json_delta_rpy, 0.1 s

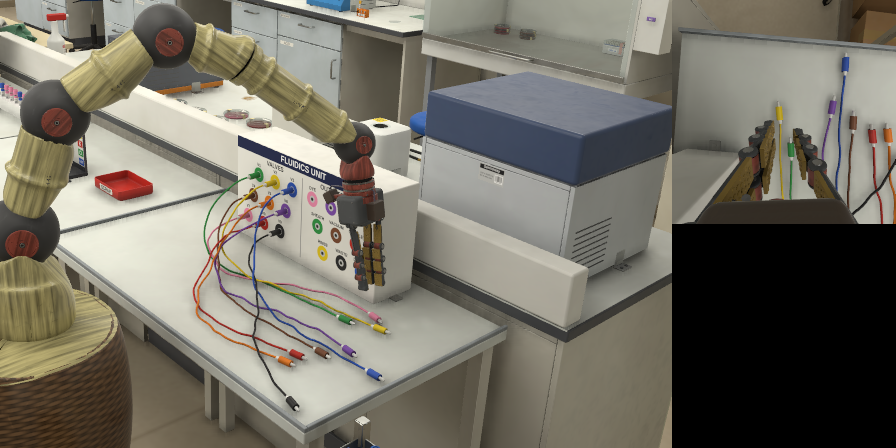R 606 -308 116, 1 -21 -98, -99 -13 1, 25. Base. Camera -499 -1369 889, 63 67 -39, 74 -67 4

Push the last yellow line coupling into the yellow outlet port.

{"arm": {"position": {"x": 2.3, "y": -4.3, "z": -19.0}, "rotation": {"roll": 0.6, "pitch": 0.3, "yaw": 0.8}, "grip": 0.44}}
